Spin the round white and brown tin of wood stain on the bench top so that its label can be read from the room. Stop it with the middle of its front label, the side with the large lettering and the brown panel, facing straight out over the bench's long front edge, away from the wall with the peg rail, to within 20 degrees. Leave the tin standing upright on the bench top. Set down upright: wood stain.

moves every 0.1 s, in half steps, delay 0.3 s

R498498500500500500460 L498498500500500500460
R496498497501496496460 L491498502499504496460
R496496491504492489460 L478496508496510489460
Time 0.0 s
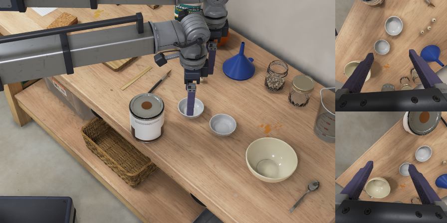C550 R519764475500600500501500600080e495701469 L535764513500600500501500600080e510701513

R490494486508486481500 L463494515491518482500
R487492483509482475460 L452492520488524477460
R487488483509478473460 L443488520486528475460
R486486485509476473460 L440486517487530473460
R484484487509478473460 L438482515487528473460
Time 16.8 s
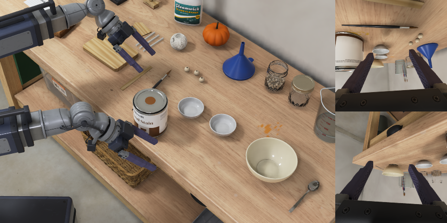C550 R496801456575566497504500600080e425759451 L489801550568566467543500590080e425759558

hold
hold
hold
hold
hold
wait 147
done
